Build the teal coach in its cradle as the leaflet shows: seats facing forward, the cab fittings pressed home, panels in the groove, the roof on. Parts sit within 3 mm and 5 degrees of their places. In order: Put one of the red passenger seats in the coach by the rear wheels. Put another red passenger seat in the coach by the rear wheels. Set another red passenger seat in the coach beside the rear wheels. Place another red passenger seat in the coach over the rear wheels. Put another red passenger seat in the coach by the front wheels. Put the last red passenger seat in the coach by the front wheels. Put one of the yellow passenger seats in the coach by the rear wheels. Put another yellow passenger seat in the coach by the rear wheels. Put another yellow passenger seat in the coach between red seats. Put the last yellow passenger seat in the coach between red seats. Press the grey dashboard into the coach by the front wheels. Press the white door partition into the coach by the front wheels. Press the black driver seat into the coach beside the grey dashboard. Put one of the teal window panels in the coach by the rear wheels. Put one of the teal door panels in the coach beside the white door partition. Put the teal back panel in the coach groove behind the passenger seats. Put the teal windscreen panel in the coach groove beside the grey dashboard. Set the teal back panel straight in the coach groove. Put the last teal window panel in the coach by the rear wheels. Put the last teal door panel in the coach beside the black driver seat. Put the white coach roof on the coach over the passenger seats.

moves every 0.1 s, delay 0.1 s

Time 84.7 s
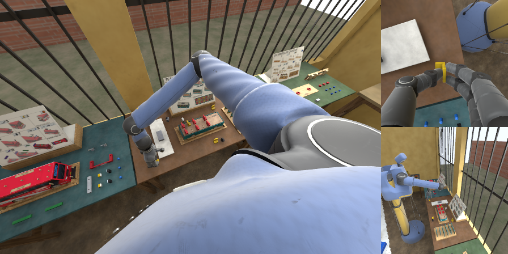C557 R441706319499600495501495400002t500487676i515511678m485512678e512586391 E473557

R537482537500522499500
R536482538500522500500e564482510
R537482539500523500500e565480507
R538482539500523499500
R538482537500522499500
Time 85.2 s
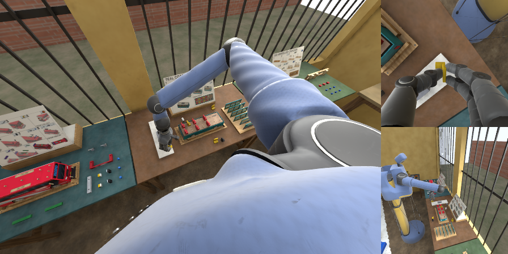C557 R462696341497600495457494410002t500487676i515511678m485512678e547576398 E473557

R537482538500522500500
R537483540500523500500e563483492
R538487539500523500500e559484489
R538491539500522500500e557488486
R537496538500522500500e553493484
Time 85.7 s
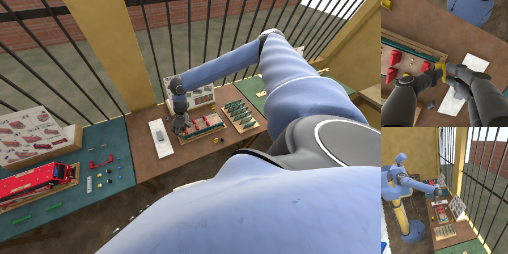C557 R483688363495600496423494436002t500487676i515511678m485512678e581567394 E473557

R533507534501521499500e543499486
R526518526501517499500
R514523515500509500500
R504522504500503500500
R500513499
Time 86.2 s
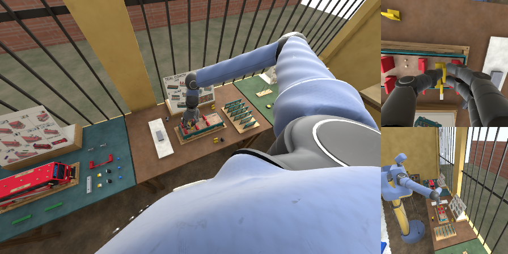C557 R497695378494600497408494461002t500487676i515511678m485512678e600567388 E473557

hold
hold
R501499498
hold
hold
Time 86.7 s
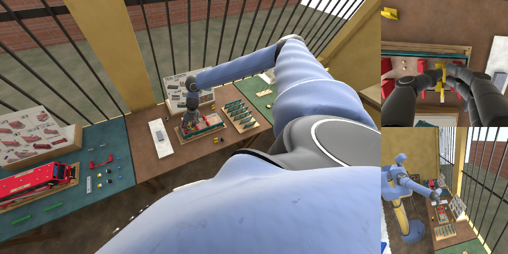C557 R497698378494600498408494462002t500487676i515511678m485512678e600569388 E473557

R500501499500501501500
R500504499500503502500
R500506498
R500505498500501501500
R499502499
